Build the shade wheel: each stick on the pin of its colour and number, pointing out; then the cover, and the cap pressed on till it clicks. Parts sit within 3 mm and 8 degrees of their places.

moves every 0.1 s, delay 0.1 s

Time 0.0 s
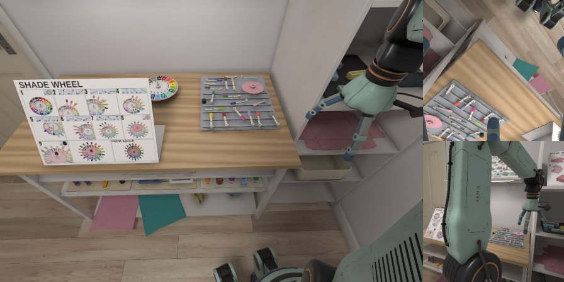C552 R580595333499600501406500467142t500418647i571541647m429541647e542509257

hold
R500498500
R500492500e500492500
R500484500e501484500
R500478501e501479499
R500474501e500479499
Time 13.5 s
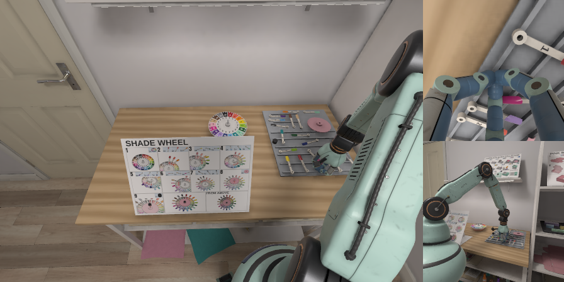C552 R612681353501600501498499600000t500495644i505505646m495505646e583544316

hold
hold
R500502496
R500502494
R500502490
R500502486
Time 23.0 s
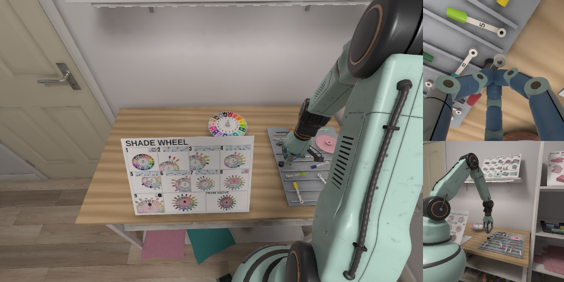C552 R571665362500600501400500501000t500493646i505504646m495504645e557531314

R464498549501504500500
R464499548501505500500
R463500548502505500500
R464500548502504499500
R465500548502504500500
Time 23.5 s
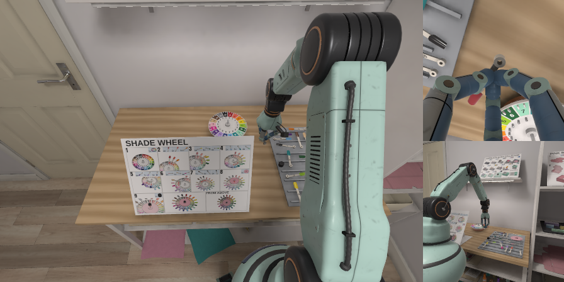C552 R548665392502600502401502510000t500493646i505504646m495502645e547542325

R464500549502504500500
R465500548501504500500
R464500549501505500500
R464501549502505500500
R467501545502504500500
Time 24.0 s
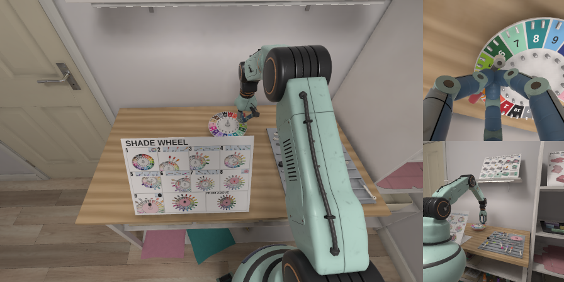C552 R528665418502600503402502519000t500493646i504504646m495502645e537562337

R472500539502503500500
R480500529502503500500
R487500519
R493500510
R498500504
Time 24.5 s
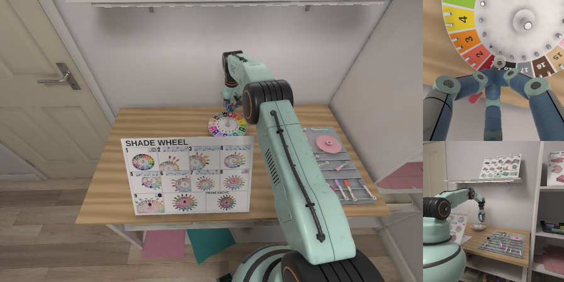C552 R520665430503600504402502522000t500493646i504504646m495502645e532583343

R500500501
hold
hold
hold
R500502500
R500504500501501500500
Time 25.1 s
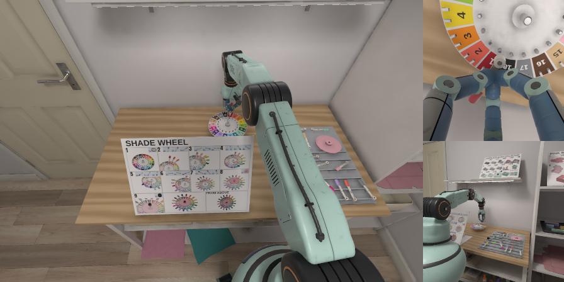C552 R520665430503600505402502522000t500493646i504504646m495502645e532583343

R500508499502502499500
R500509499i470482472
R500508499501501500500
R500506500
hold
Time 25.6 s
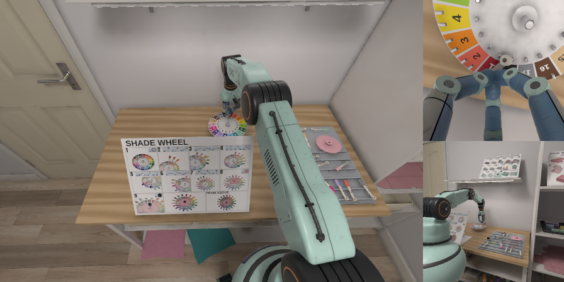C552 R520669430503600507403502524000t500494646i504503646m495502645e532582343

hold
hold
R500497500t500522485i474484476m527485477
R500495500501500501500t500510492i487491488m514492488
R502494499502502506500t500496499i503500499m497501499
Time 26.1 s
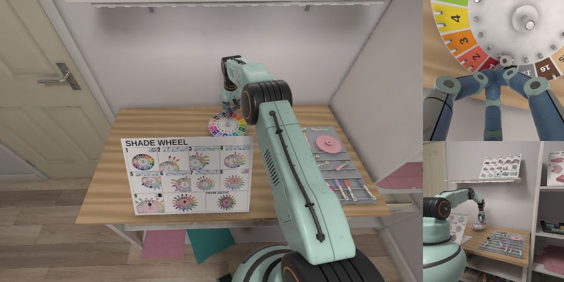C552 R520668429503600508403501524000t500493646i505503645m494502645e532580342

R503494499503504512500t500490501i510504501m491505501
R505496498503506518500m491505502
R505499498503507521500
R506500498503507522500t500499500i503502501m498502501
R506500498502507522500i500501500
